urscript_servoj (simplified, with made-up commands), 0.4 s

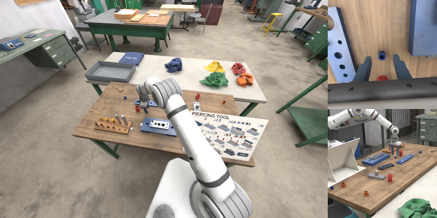R joints -55 60 70 0 51 130, 441 550 47, -1 -2 -100, -96 -27 1, 44. Torso joints 582. Base. Camera -8 183 766, 56 26 -79, 42 -91 0
servoj([-0.9660, 1.0442, 1.2261, -0.0050, 0.8864, 2.2698])
rq_move(153)
set_torso([0.582])
set_base([0.000, 0.000, 0.0000])

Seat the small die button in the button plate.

servoj([-0.9685, 1.0537, 1.2163, -0.0035, 0.8820, 2.2710])
